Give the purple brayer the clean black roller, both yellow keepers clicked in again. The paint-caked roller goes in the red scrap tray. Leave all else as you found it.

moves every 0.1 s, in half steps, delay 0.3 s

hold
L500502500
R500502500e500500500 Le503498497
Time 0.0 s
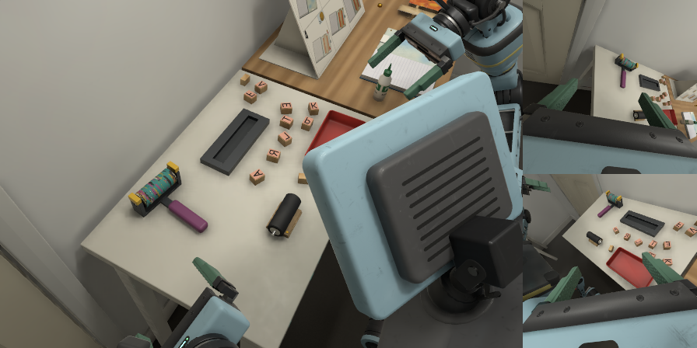C552 R569623405430562464462510592110e653652428 L478632296456559568558461571110e492653204

hold
Re503498501 Le509490489
Re504498501 L498504501e512488484
R500500500e504498499 Le516484483
Re504500499 Le514486483
R498502501e504498499 Le516482483
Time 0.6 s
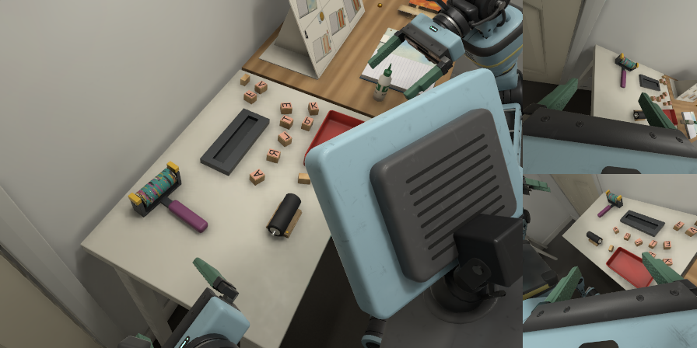C552 R569623405430562464462510592110e653652428 L478632296456559568558461571110e494651202

Re503498497 Le517480482
Re505496494 Le519474480
Re505498494 Le517478482
Re503498495 Le516480485
R500500500e502498493 L498500501e514478485
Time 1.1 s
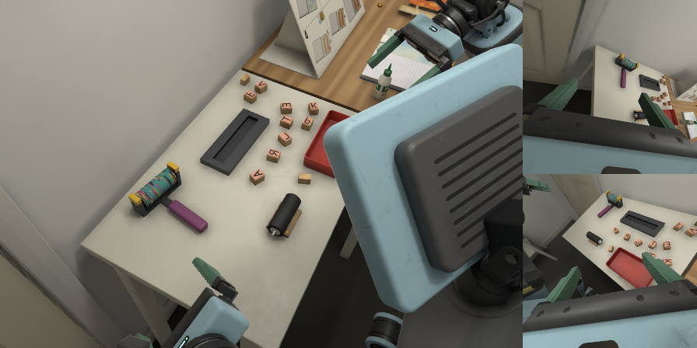C552 R569624405430562464462510592110e654651428 L478632296457559568559461571110e499646197

Re502498493 Le515478487
R502500499e501498491 Le515478487
Re501498491 Le515478487
R500500500e501498491 L499498498e513478488
Re501498491 Le512482490
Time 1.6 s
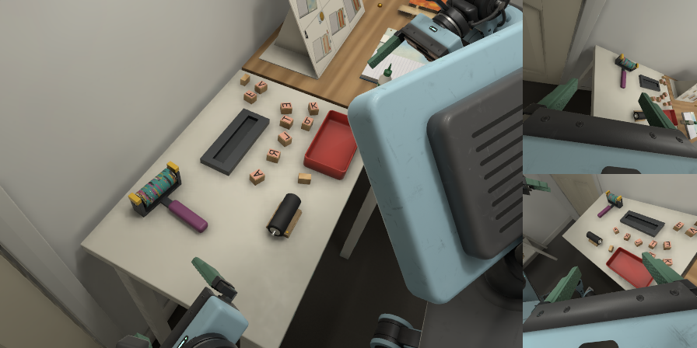C552 R569624405430562464462510592110e655651426 L478632296457559568558461571110e502641194

R500498500
R500498500e501498497 Le503492497
hold
hold
hold
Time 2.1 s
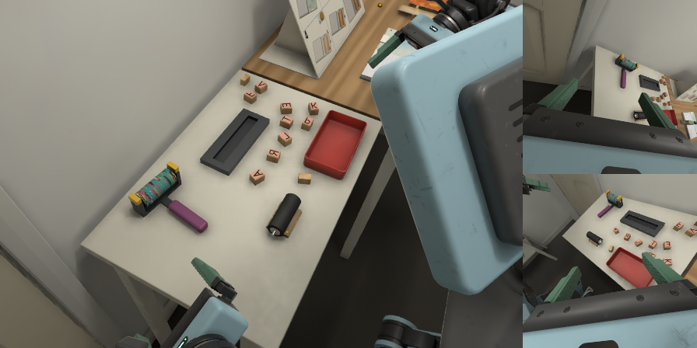C552 R569624405430562464462510592110e655651424 L478632296457559568558460571110e505637191

hold
B502501498
B511506487
B524513472
B533518460
B533518461
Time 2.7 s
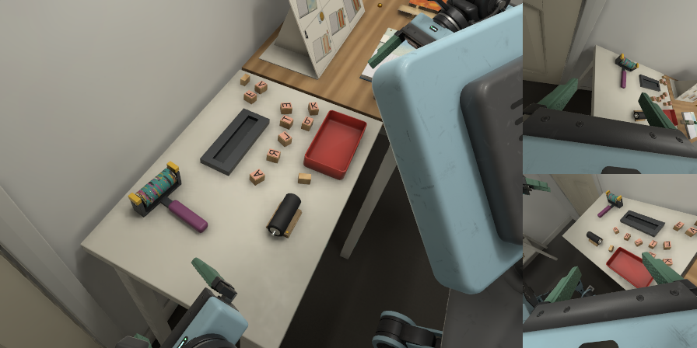C552 R569623405430562465462510592110e655650424 L478632296457559568559461571110e505636191

B524513472
hold
hold
hold
hold
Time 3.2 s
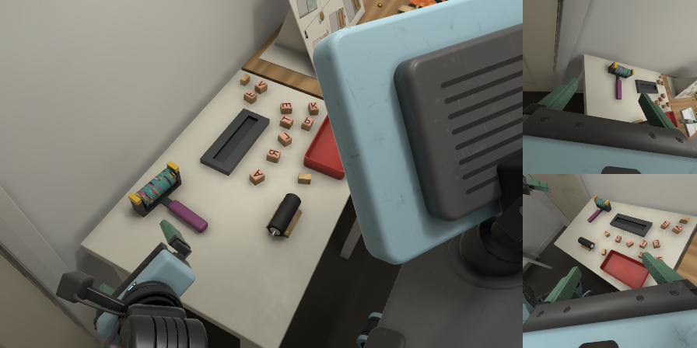C552 R567624410426562473474510596110e656650418 L463633314466559573567460563110e477636205

hold
hold
hold
hold
L500500500
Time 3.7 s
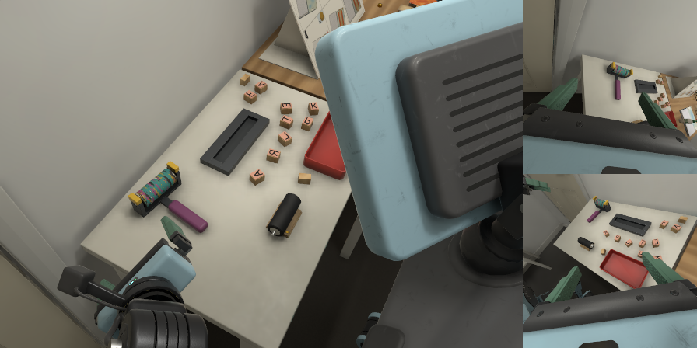C552 R568623410426562473474510596110e656650418 L464632313465559573567460563110e478636205

hold
R495502497499500503500 L501500502503500501500
R477508493492502509500 L497500505508502506500
R454516485486506515460 L495498510516506512500
R426526477480510517460 L494498514522508518500
R412532473479512513460 L494498514525508521500
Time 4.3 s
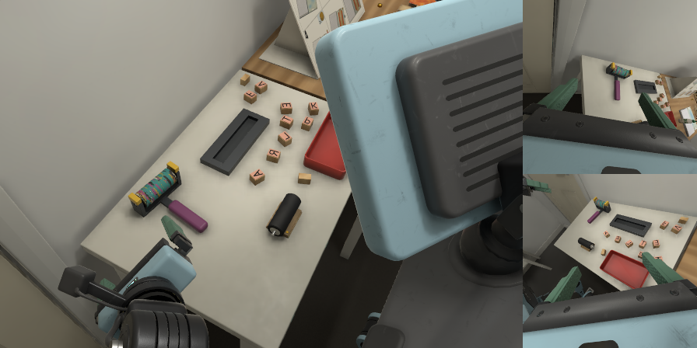C552 R567624409425561473474511596110e656651418 L464632313465557574567460562110e478636205

R410530471481512506460 L494496514527508519500
R416526473485512498472 L496496514524508518500
R449518482491510499500e488464514 L499498509516506512500
R482508495e476522503
Re466550500
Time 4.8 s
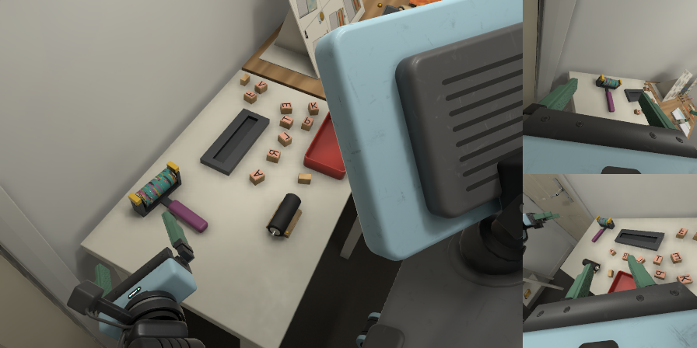C552 R546631403417548471481525595054e654652419 L463632317463534587578460548110e482642199

Re464550499
Re459550496 L500500500500500500500
Re452550494
R499500498e454546493 L500502500500500500460
R474508489496504495500e464508507 L497502505508502506460
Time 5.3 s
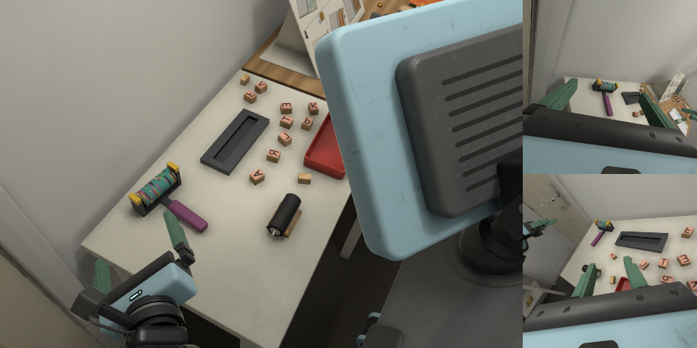C552 R541633402417548472484528595048e646657420 L463631318464528589580460545110e483644197

R440518475495508489500e456474522 L495498512517506514460
R418524465493512485500e425476523 L495498516522510518460
R410526459494516481500e392486517 L495500518527514519466
R407524455500520479500e368490507 L494502523527518521500
R408522453504524480500 L495502525525518520500
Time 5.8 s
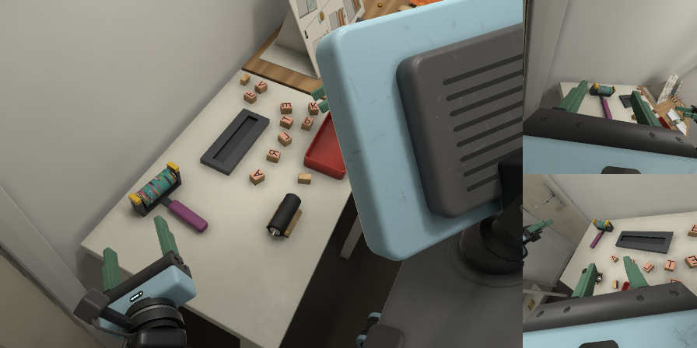C552 R533635398418551474489531594048e636660422 L462631320465518592584462539069e484646197

R414522451507526481500 L494506529522520518500
R425520454511526482500 L495510531515522516500
R435516459512524486500 L493512531510524514500
R446514466512522490500 L490512530505522511500
R456514472511520495500 L490514530499520509500e472432525
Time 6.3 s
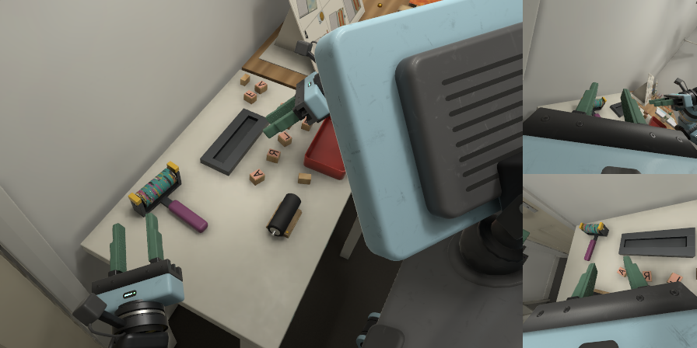C552 R509642386425566491515529594048e603657423 L461632327481492598594471516042e485653198

R461512474511518496500 L490516530494518506500
R458512473511520496500e441480470 L491522532490518507500
R445518465516524497500e434456470 L487528540482520510500
R434526455519528500500e429436465 L486530542475522514500
R430536450522530504500e425432454 L486528538474522516500
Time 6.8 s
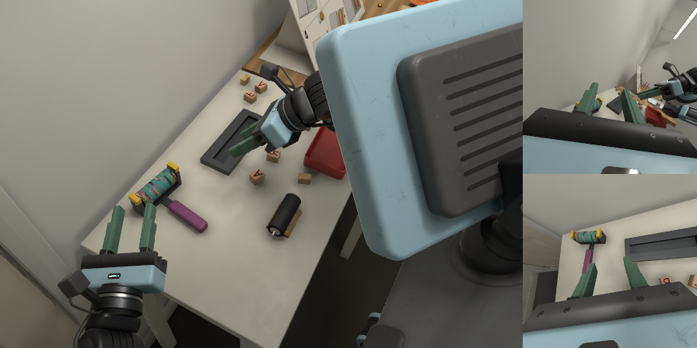C552 R495646378431571512535518592048e580652415 L459636335501490599598479497042e478638205

R432544448520526504500e429438445 L491526532474520516500
R435552445514518504500e435448438 L493524525474520516500
R444554448509512501500e446464439 L494522523474520516500
R460546460504506501500e462482451 L496520520474520516500
R475532472503502501500e478488469 L497518518474522518500
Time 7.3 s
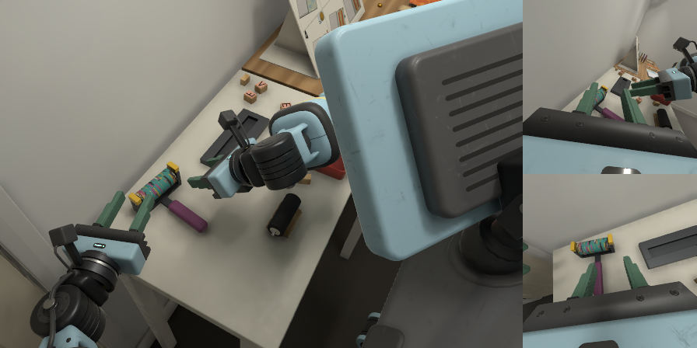C552 R475656364437565542558502582048e557635400 L455645346523516596597492478042e473617224

R487518485500502500500e488488483 L498518515476522516500
R494508494e496488493 L498516515476524516500e505482563
L500516513476524516500e504492560
R500500500 L499518511475524514500e505498563
L499514509477524513500
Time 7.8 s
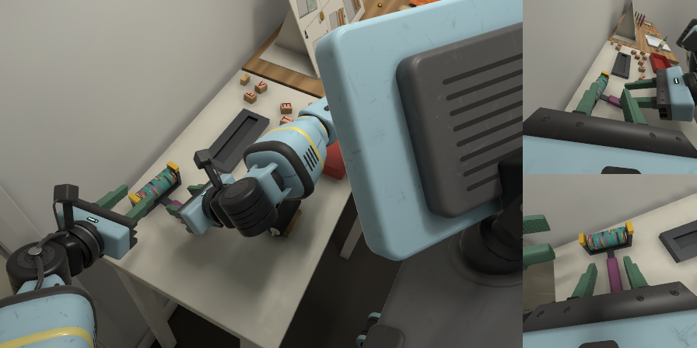C552 R468664357439564547561500579048e550630392 L454650350538542583591500459042e473607241

L498514507479522513500
L499510504484516509500e506506546
L501508502489510505500e504508526
L501504502495504504500e500504515
hold
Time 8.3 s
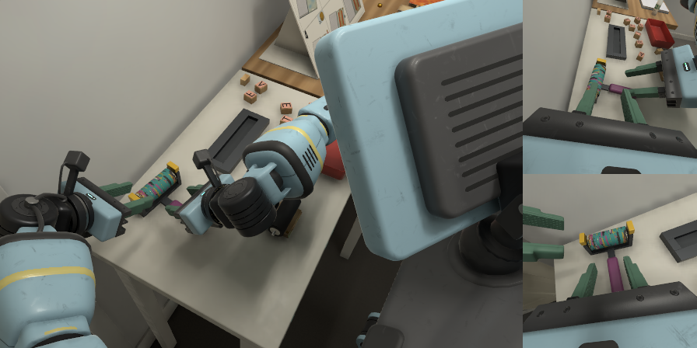C552 R468664358439564547561500579048e550630392 L454653352546560565581500442042e475607255

hold
L500498500500500500500
hold
hold
hold
R492520509 L511504515
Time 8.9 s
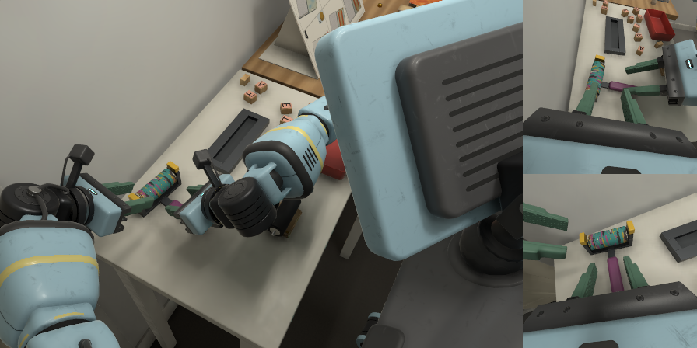C552 R468664357439564546561500579048e550630392 L454654352547564561580500439042e475608259

R484538515501500502500 L523508533
R486542515 L534514550
R492536509 L540514555
R497532503 L535512546
R498528501 L525508534
R499518498 L512504517
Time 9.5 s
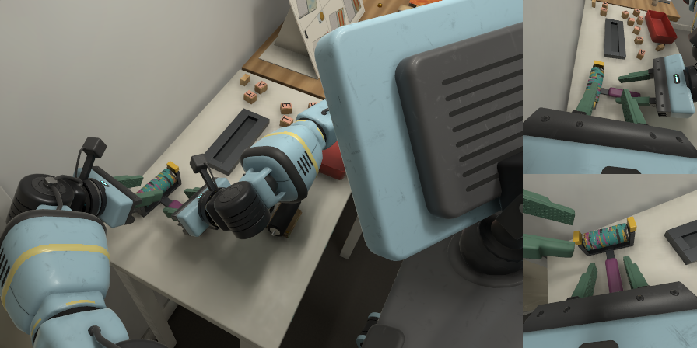C552 R466670360438563547561501579048e551634392 L458655359547564561579500439042e476608262

hold
hold
R500500500500500500460
R500500500500500500460 L500500500
R500500500500500500460
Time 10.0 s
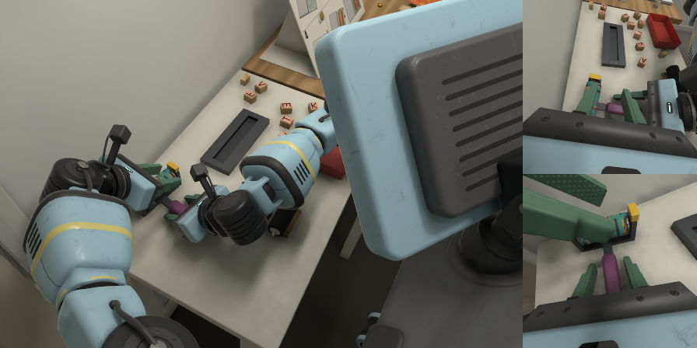C552 R466676360438563547561501579048e551637392 L464657366547564561579500439042e478609267

R500500500500500500470
hold
hold
hold
hold
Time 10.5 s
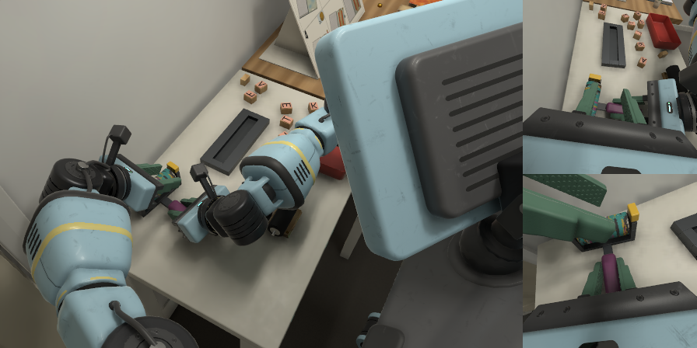C552 R466676360438563547561501579026e551637392 L464657366547564561580500439042e478609267

R514500490 L511504515
R527500479 L524506530
R533500477 L531510539e513500527
R530500480 L528512535e513500527
R517500486 L518518526
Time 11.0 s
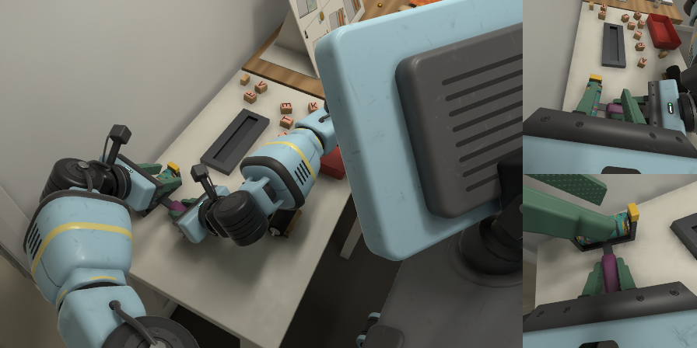C552 R467676359438563547561501579026e551637392 L466658368547564561580500439042e478610269

L509524514
L504528505
L501526502
L500516500
hold
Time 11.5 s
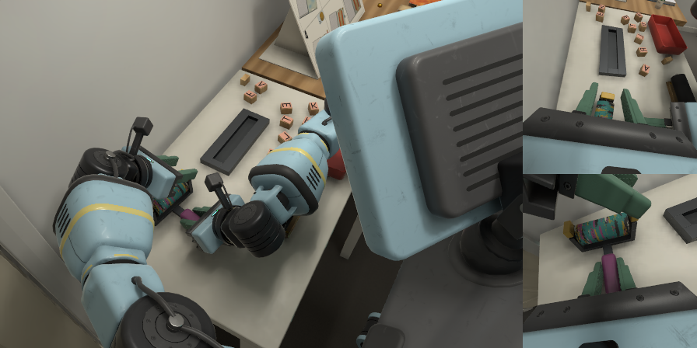C552 R472676355438563547561501579026e551638392 L471663375547564561579500439042e480612274

hold
L499500498500500500460
L499500498500500500460
L500498500500500500460
hold
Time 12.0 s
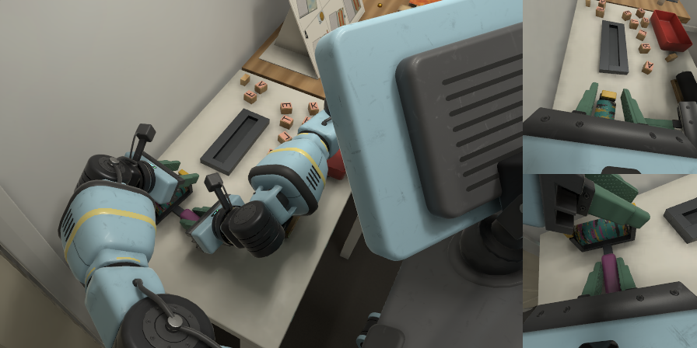C552 R472676355438563547561501579026e551638392 L471665375547564561579500439042e480613274

L500500500
hold
hold
hold
hold
hold
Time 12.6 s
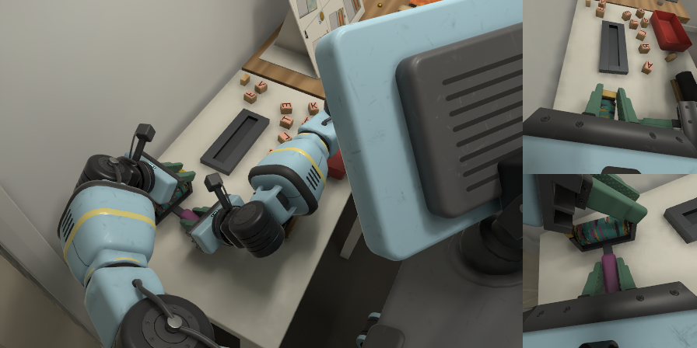C552 R472676355438563547561501579026e551638392 L471665375547564561579500439025e480613274

hold
R500506500 L500492500
R500510500 L500482500
R500512500 L501470502
L497468497
L480470475
L459474448
L445486429e485490450
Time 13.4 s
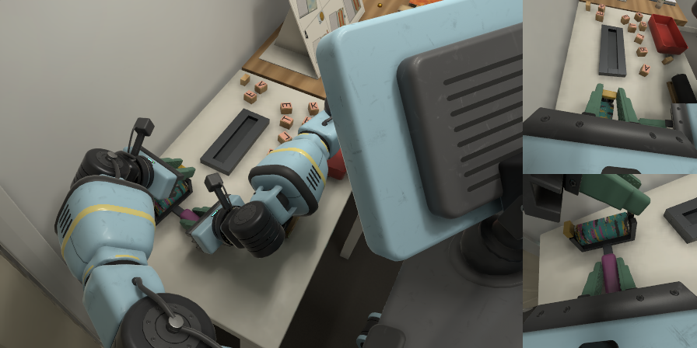C552 R472676355438563547561501579026e551638392 L471661375547564561579500439025e480611274

L440498420e482498449
L437504417e485502450
L440512420e485510457
L455542443
L474574468
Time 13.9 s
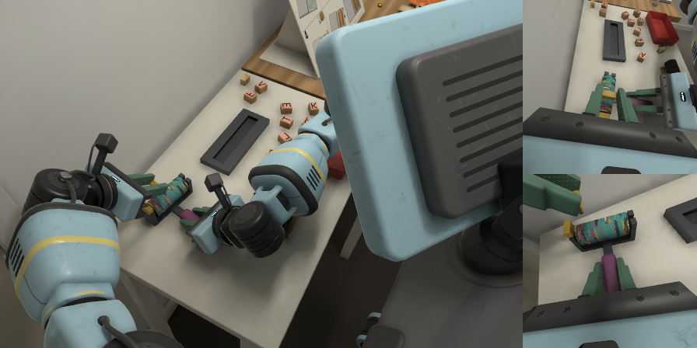C552 R472676355438563547561501579026e551638392 L458657358547564561580500439025e477609264

L488576487
L495560497
L498538501
L501524502
L500512500
